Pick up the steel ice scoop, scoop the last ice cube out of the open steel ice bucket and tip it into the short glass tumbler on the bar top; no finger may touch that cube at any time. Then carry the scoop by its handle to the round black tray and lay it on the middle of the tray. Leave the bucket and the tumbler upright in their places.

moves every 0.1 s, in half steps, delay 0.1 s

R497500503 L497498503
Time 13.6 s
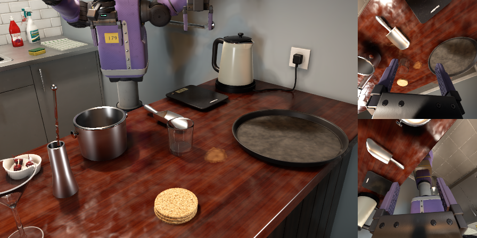C527 R443561502500600500400500500068e395522531 L515554519500600500600500500068e530517573

L498498504
L503500508500502500500
L510502513499506502500
R498498506 L518506519497510501500e507508514
L525508524497514501500e508510521
L528512527498520504500e512516523
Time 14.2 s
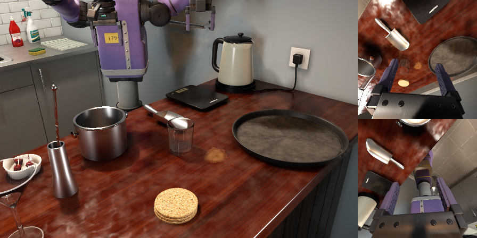C527 R443561502500600500400500500068e395522531 L517555521499600499600501496068e531519576

L527520529499524506500e516524524
L524528530499530508500e518534525
L518534529498538510500e518542523
L509540525495548511500e517546516
L496546520494556513500
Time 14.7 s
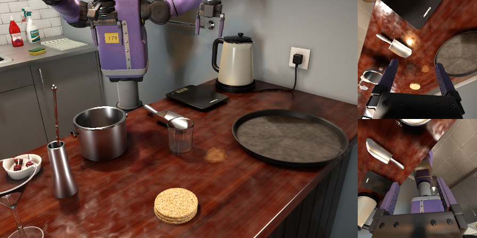C527 R443561503500600500400500500068e395522531 L525561528491600498595508470068e536528583

L482548512494562513500e512554497
L470546504493568510500e511558485
L460542498490576509500e509558473
L452534490487582505500
Re506502501 L446526483486584503500e499546452
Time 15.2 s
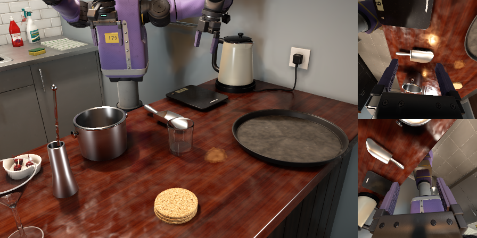C527 R443561502500600500400500500068e395522531 L520574529479598500558513420068e539541582

L443520480487584501500e496538444
Re507502499 L445510481486582496500e491520444
L449504482486578492500e489508445
L454496485485574489500e487500449
L460494487488568488500e488490453
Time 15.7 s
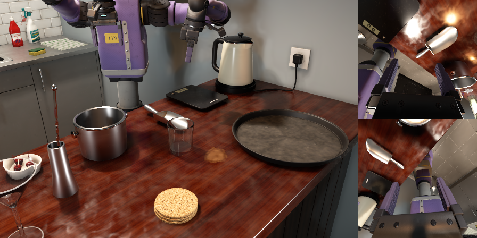C527 R443561502500600500400500500068e395522531 L505579523483599504484501401068e538549569

L470492489490558487500e487486460
L475492492493548486500e487488464
L481492494494538489500e490488472
Re507500499 L486492498495528491500e491488481
L491494501496518494500e494494489
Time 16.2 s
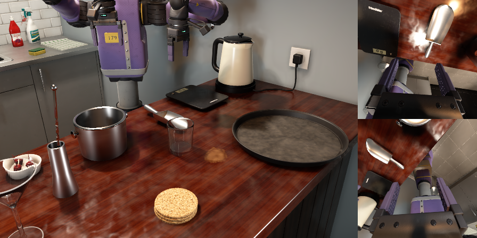C527 R443561502500600500400500500068e395521531 L498577520497600501436499423068e534546560

L496496500499508497500e497500492
L497498501
hold
hold
hold
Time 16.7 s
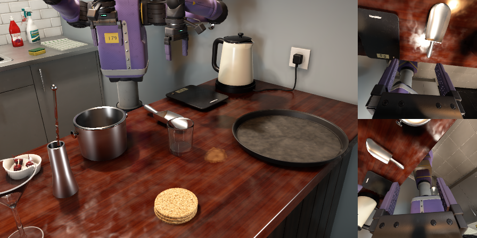C527 R443561502500600500400500500068e395521531 L497577519500600500430500429068e534545559

hold
L498498506
L495498507
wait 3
Le498494499
Le497480501
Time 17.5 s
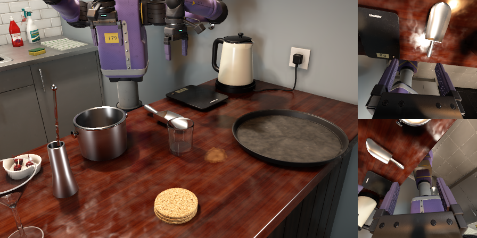C527 R443561502500600500400500500068e395521531 L496577520500600500430500429068e534545559

Le500478504
Le498476504
Le498476504
Le497472503
Le497474503
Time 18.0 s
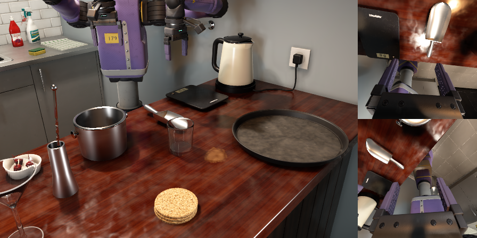C527 R443561502500600500400500500068e395522531 L497577520500600500430500429068e534539561

R488498503 L492504503497500497500e494480498
R456496507 L474528504488500486500e488488482
R421492512 L455554503479500478500e484492467
R404490511 L448564504474502474500
R401490512 L450564505472502473500
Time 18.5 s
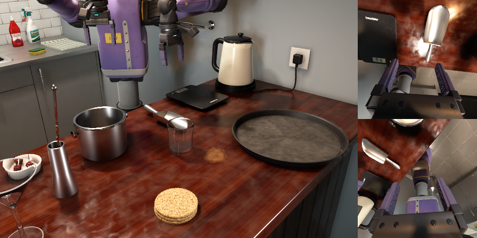C527 R435560503500600500400500500068e386521533 L492583520509599492430501429068e531534558

R406490512 L455562503472502475500
R410490511 L458562501474502476500
R409490513 L462562503474502476500
R415490511 L463562504474502476500
R449494508 L466562503472500475500
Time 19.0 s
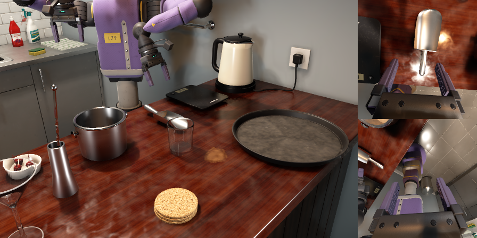C527 R410558506501600500400501500068e367523540 L480601520533589468429501430068e516537538

R482498505 L469562502472500475500e392556447
L473562502474502476500
L479554504477502477500
L487530505486502487500
hold
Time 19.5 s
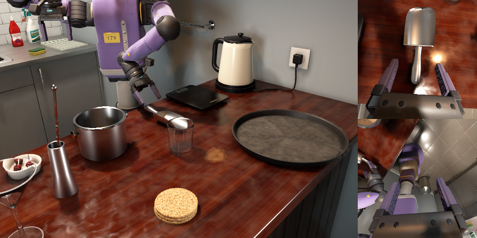C527 R403557507500600500400500500068e362524543 L472618520552567447428501430068e488554526

L503500503500500500500
hold
hold
hold
hold
R502498505 L504498502
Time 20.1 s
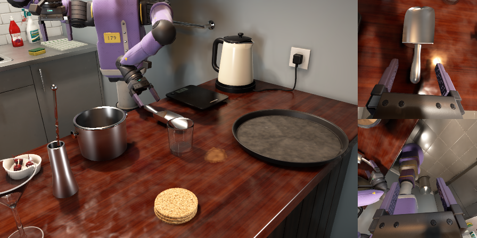C527 R403557507500600500400500500068e363524543 L471619520553565446428500431068e487556526

R504498506 L506498502
hold
hold
hold
L503518499492500492481
L506536496485500485500
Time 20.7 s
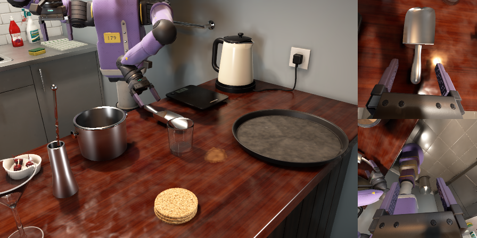C527 R403557507500600500400500500068e363524543 L472619520553565446428500431068e487556526

L503542497483502484500
L503538499484502487500
L502524501489500491500
hold
hold
